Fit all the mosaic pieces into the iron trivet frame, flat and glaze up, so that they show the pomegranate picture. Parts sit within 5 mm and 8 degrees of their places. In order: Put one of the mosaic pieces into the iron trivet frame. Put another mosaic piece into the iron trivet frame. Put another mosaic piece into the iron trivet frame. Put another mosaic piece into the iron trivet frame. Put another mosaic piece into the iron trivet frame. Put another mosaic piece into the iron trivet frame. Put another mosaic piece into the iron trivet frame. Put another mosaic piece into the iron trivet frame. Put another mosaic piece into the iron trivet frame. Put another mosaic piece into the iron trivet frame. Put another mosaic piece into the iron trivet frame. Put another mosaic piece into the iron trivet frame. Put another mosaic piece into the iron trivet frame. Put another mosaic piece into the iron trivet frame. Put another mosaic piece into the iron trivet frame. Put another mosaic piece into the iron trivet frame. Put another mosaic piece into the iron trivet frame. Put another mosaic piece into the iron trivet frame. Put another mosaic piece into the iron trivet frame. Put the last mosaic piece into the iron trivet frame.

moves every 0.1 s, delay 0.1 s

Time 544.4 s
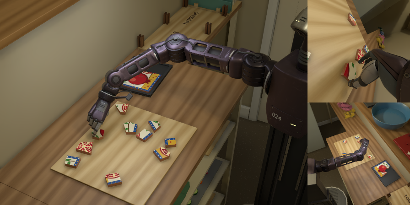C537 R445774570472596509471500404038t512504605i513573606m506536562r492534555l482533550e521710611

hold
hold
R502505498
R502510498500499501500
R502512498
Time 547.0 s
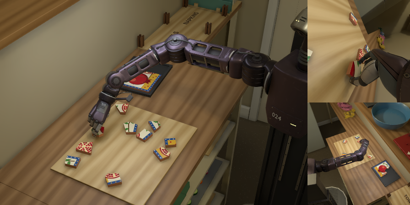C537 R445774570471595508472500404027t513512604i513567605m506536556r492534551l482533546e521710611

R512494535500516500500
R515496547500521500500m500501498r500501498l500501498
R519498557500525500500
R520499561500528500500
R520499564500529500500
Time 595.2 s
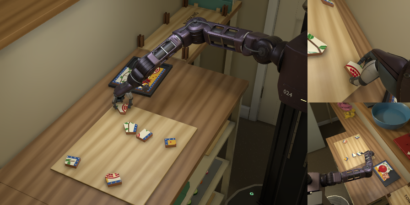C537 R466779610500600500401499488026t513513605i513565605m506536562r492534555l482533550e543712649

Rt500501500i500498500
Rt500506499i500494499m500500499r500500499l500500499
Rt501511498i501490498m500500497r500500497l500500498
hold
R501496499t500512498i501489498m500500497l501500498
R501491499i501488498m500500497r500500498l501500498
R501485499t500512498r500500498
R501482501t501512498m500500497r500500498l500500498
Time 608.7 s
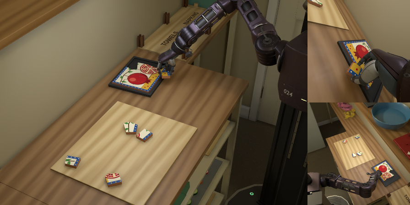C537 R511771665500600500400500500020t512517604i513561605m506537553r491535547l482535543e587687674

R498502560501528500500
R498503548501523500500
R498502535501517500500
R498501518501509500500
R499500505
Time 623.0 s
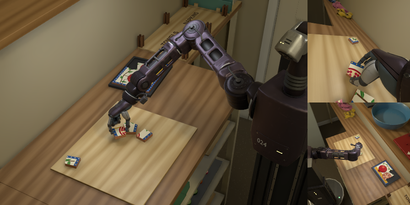C537 R466770565505596471402500483027t512512604i512566605m506538553r491535547l482535543e538693606

R503499537500535500500e531528514
R504500541500537501500
R504500542500538500500
R504500541500538500500
R503499540500538500500
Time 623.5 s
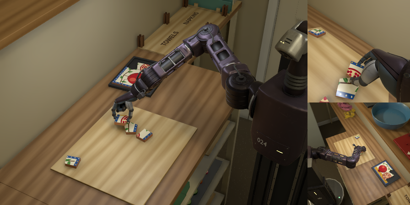C537 R467770584489595472408500539027t512512604i512566605m506538553r491536547l482535543e551702612

R503500541501538500500
R503499541501537500500
R503499541501537500500
R503499540500538500500
R503499540500538499500
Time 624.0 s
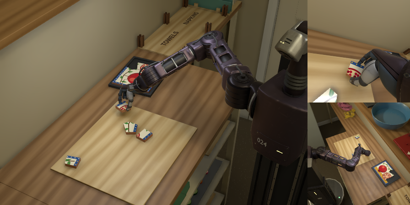C537 R469770604474595484447500585027t512512604i512566605m506538553r491536547l482535543e554708612

R503499540500538499500e476490496
R502499539501537499500e470478492
R502500540501537500500e466475490
R502499538501536500500e464479487
R502499536500534500500e464483485
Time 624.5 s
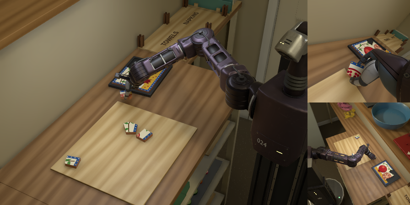C537 R470771627470595503513501599027t512512604i512566605m506538553r491536547l482535543e540701608

R502499530500530500500e466490485
R501499522500522500500e473495487
R501499514501514500500e481497490
Re490500495
R501499501501502500500
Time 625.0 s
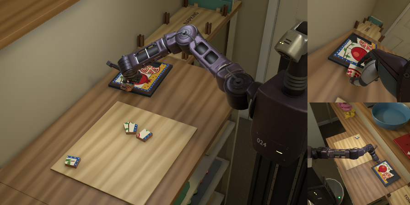C537 R470771639474596514549501587027t512512604i512566605m506538553r491536547l482535543e530698604

hold
hold
R500499498 B499500500
B493498500
B483495500
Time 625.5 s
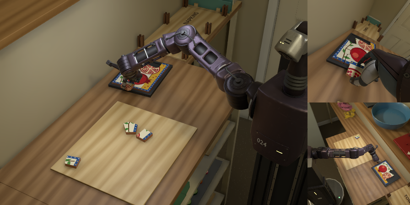C537 R470771640474595515551500586027t512512604i512566605m506538553r491536547l482535543e530698603

B470492500
B458489500
B449486499
B443484499
B438484499
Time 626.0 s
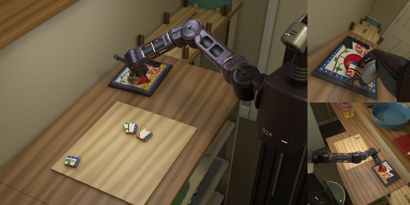C537 R479771654474595515551500586027t512512604i512566605m506538553r491536547l482535543e538698618

B437484500
B439484500
B444485500
B451487499
B460489499
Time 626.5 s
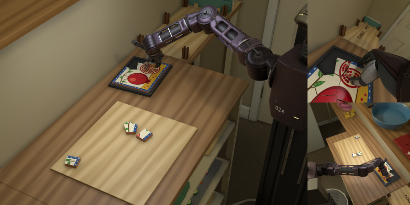C537 R495771683474595515551500586027t512512604i512566605m506538553r491536547l482535543e554698646

B472492500
B485496500
hold
hold
hold
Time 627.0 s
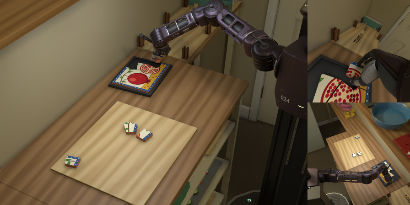C537 R501771694474595515551500586027t512512604i512566605m506538553r491536547l482535543e561698658

hold
hold
hold
hold
hold
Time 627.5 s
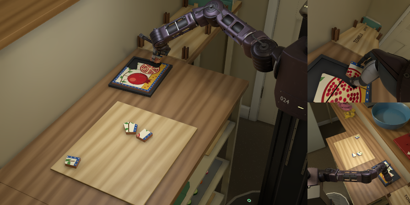C537 R502771694474595515551500586027t512512604i512566605m506538553r491536547l482535543e561698658

R498506497
R496512496500501500500
R496513495
R498509497
R501505498
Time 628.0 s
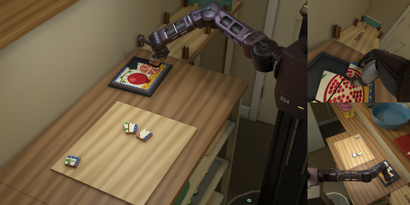C537 R500774694475595515552500586027t512512604i512566605m506538553r491536547l482535543e558699656

R501503498
R501501497
R501500496
R501500496
hold
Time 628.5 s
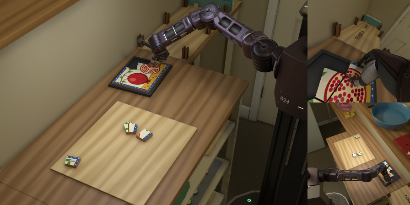C537 R500776693474595515552500586027t512512604i512566605m506538553r491536547l482535543e557700656

R501500498
R501500498
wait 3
Rt501510499i501490499
Rt500503500i500497500
Rt500499500i500501500
Rt500497500i500503500
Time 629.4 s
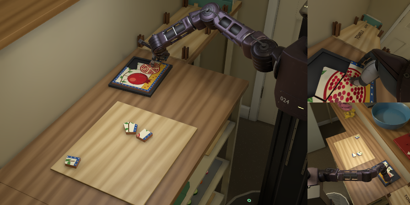C537 R501776692474595515552500586028t512512604i512567605m506538553r491536547l482535543e557700656

Rt500496500i500503500
hold
hold
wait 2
R500497499
R500493499
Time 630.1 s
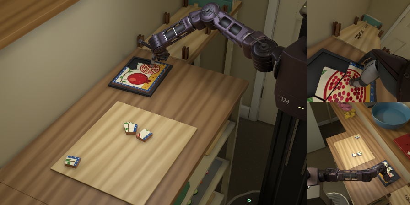C537 R501776692474595515552500586034t512508604i512570605m506538553r491536547l482535543e557700656

R501488499m500499503r500500501l500500501
R503486498t500496500i500505500m500499506r500499503l500499503
R510486493499501498500m500499506r500497504l501497504e507488502
R520489487498502496500m500500505r500499505l501498504e507481501
R534492479496503494500t501498500m500500504l500500503e510471500
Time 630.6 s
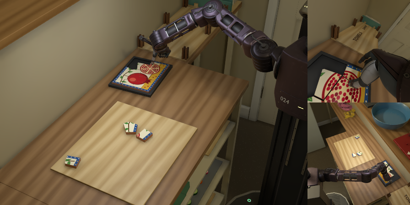C537 R503771691476596515552500585039t512505604i512575606m506536559r492533551l482533546e560697657

R546495472495505492500r500501503l500500502e512465498
R556497467493506490500r500500502e509460493
R560499464493506490500r500500502l500500501e504459488
R559501464492506490500l500500501e503464487
R555501467493506490500
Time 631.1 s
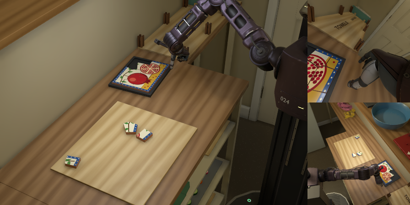C537 R530770676491599506559500581040t513503604i512575605m506536562r492534555l482533549e565677654

R544502473494505492500
R532502481495504494500
R518502489
hold
hold
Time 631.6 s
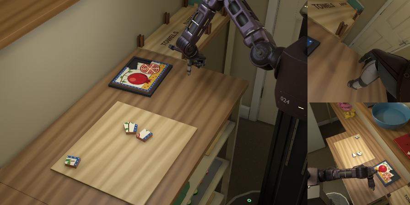C537 R544771668500600500564500577040t513503604i512575605m506536562r492534555l482533550e568672653

hold
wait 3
R499500498
hold
hold
hold
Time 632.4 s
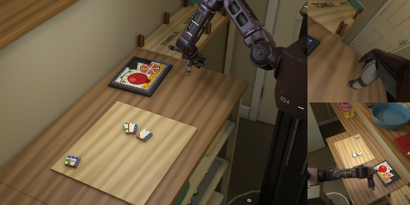C537 R543771667500600500564500577040t513503604i512575605m506536562r492534555l482533550e567673653

hold
B505501500
B513504500
B522506500
R499499496 B531509500
B539511500
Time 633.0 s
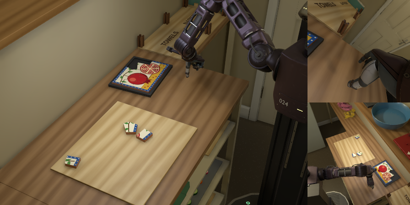C537 R540771662500600500564500577040t513503604i512575605m506536562r492534555l482533550e565673649

B547514500
B554515500
B559517500
B564518500
B568520501
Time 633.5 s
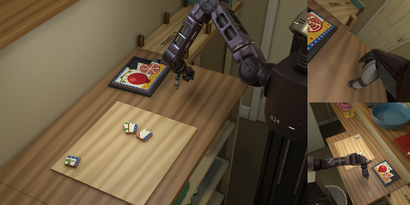C537 R527771638500600500564500577040t513503604i512575605m506536562r492534555l482533550e553673626

B570520500
B570520500
B570520500
B569520501
B566519500
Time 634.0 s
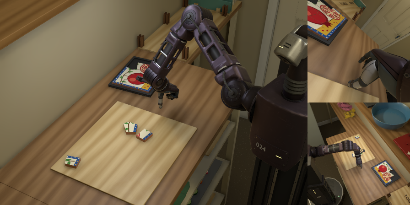C537 R509771605500600500564500577040t513503604i512575605m506536562r492534555l482533550e535673594

B561517500
B556516500
B550514500
B542512500
B534510500
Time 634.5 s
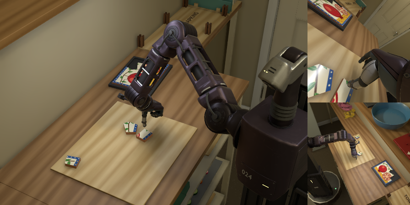C537 R493771576500600500564500577040t513503604i512575605m506536562r492534555l482533550e517673562

B526508500
B517505500
hold
hold
hold
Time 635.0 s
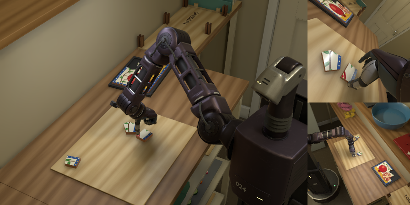C537 R489771569500600500564500577040t513503604i512575605m506536562r492534555l482533550e513673555

hold
hold
hold
hold
hold
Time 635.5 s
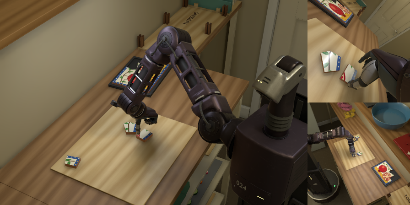C537 R490771569500600500564500577040t513503604i512575605m506536562r492534555l482533550e514673555

R499507497
R498513496
R498515496
R499512498
R501510498
R501509498
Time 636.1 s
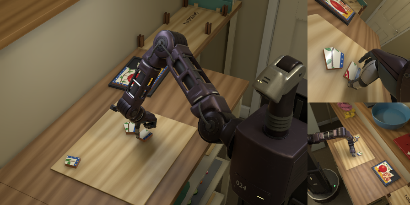C537 R489776569500600500564500577040t513503604i512575605m506536562r492534555l482533550e510676555

R500506499
R500504499t500505500i501496500
hold
Ri501496500
Rt500504500i500496500
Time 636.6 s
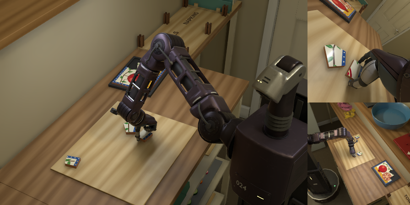C537 R489779568500600500564500577036t513506604i513572605m506536562r492534555l482533550e509678555

Rt500504500i500495500
Rt500504500i500495500
Rt500501500i500498500
Rt500506500i500494500m500500499r500500499
Rt501511499i501490499m500500497r500500497l501500498
Rt501513499i501489499
R500499499t501514498i501487498m500500497
R500495499m500500497r500500498l501501498
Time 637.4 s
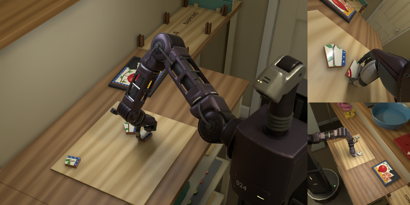C537 R489779568500600500564500577030t513510604i513568606m506536560r492534553l482533548e509678555

R500491499r500500498
R501485499t500513499m500500497r500500498l500500498
R499482499500499500500
R493482499500495500500m500500497r500500498l500500498
R485485498500489500500
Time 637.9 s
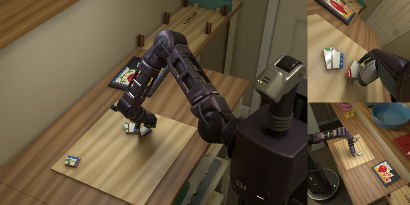C537 R489773569500600500563500578030t513510605i513568605m506536555r492534550l482533545e512674555

R473491498500480500500
R463496498500473500500m500501499r500501498l500501499
R456500498500467500500
R453500499501465500500
R452499499501464501500
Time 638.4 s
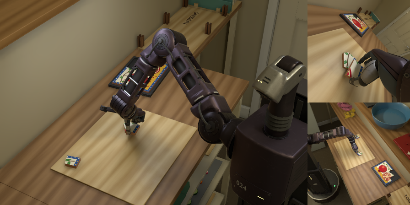C537 R476770568500600500534500594030t512510605i513568605m506537553r492535548l482534544e509674554

R451499499500464501500
R451499498500463501500
R451499498500463500500
R452499499500463501500
R451500499500463501500
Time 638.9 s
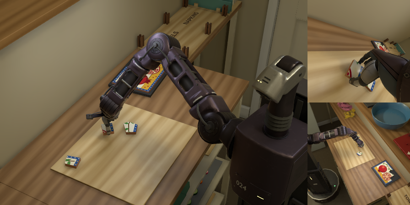C537 R452770568501600500474500597030t512510605i513568605m506537553r492535548l482534543e505678553

R450499499500463501500
R451499499500463501500
R454499499500465500500
R458499499500468501500
R466499499500474501500
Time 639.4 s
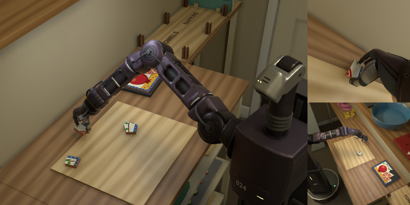C537 R429770568501600500424501565030t512510605i513568605m506537553r492535548l482534543e500684552

R475499499500481502500
R486499499500490501500
hold
hold
hold
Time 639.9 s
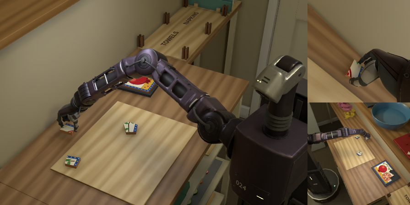C537 R418770568500600500409500542030t512510605i513568605m506537553r492535548l482534543e496690551

hold
hold
R502499498
hold
hold
R501499499
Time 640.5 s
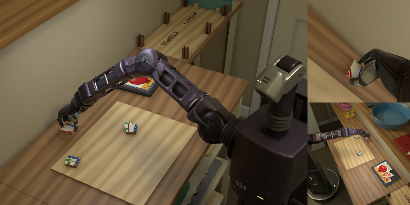C537 R418770568500600500409500542030t512510605i513568605m506537553r492535548l482534543e496690551

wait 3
B496499500
B490497500
B482495500
Rt502513499r500501499l500501499 B475493500
B468491500
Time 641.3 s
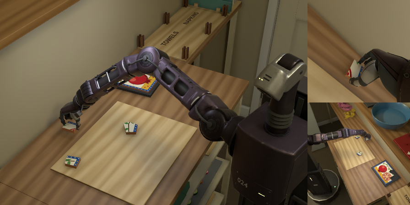C537 R421770572500600500409500542030t512510605i513568605m506537553r492535548l482534543e498690554

B462488501
B455486501
B450485501
B444484500
B440482500
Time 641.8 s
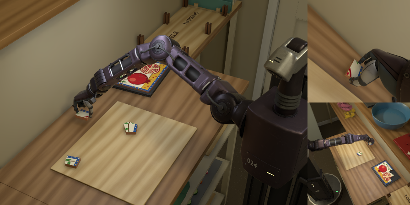C537 R431771592500600500409500542030t514510605i513568605m506537553r492536547l482535542e508690573

B435481501
B433480501
Rt500513498 B430479501
B428479500
B428479501
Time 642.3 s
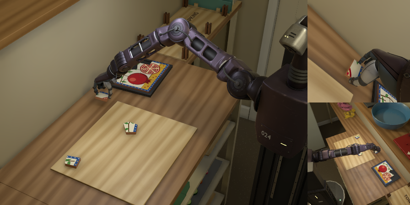C537 R448770623500600500409500542030t513510605i513568605m506537553r492536547l482535542e524690603

B427479501
B428479501
B429479500
B431479501
B434480501
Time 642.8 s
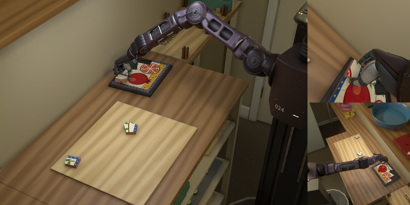C537 R466770657500600500409500542030t513510604i513568605m506537553r492536547l482535542e542690638

B438482501
B442483500
B447485500
B452486500
B458487501
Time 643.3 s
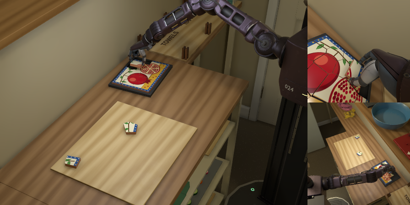C537 R481770685500600500409500541030t513510604i513568605m506537553r492536547l482535542e557690666

B464489501
B471491500
B478494500
B485496500
B492498500
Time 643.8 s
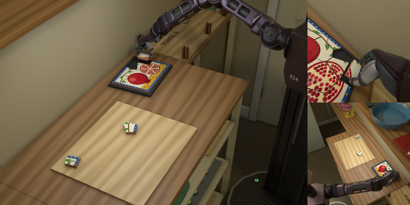C537 R488770700500600500409500541030t513510604i513568605m506537553r492536547l482535542e565690682

hold
hold
Rt499513499
hold
hold
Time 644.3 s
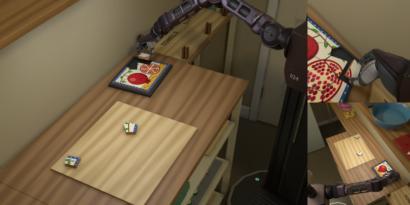C537 R488770700500600500409500541030t512510604i513568605m506537553r492536547l482535542e567690684

R502506496
R502513494
R502514494
R501509496
R501505498
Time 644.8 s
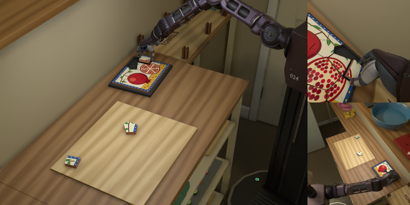C537 R489775699500600500409500541030t512510605i513568605m506537553r492536547l482535542e565691684

R502504498
Rt502513499
R502501496
hold
hold
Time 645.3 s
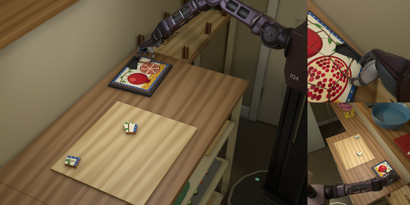C537 R489776699500600500409500541030t512510605i513568605m506537553r492536547l482535542e565692683

hold
R501500498
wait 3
R502500497
R502500497500501501500
R501499497
hold
